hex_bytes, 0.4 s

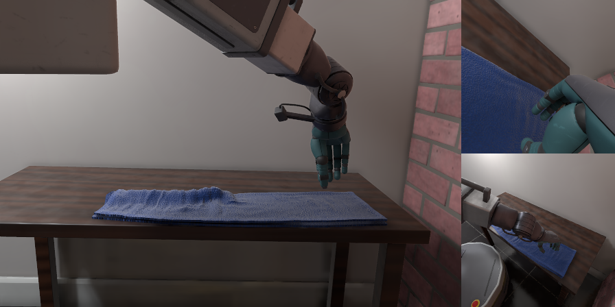R 203 227 764, 11 99 -8, 24 5 97, 36, tips 15 22 122, 21 73 123, 4 73 123, -13 74 119, -28 75 108. Camera 310, 1 23 97, 100 -3 0

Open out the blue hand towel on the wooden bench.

4B671E9F368684853B9B3800800800800800800800800800800800800800800800
